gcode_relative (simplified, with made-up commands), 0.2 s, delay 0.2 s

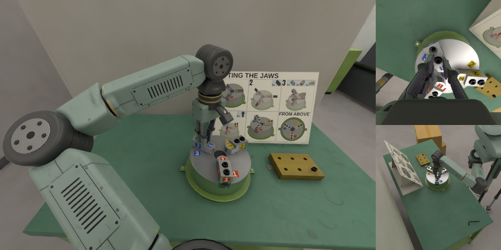R 595 43 147, 0 0 -100, 72 -70 0, 20. Base. Camera 239 20 486, 76 18 -63, 23 -97 0

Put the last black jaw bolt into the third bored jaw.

G91 G1 X0.2 Y-0.7 Z6.2 A0.0 B0.0 C0.0 S20.8
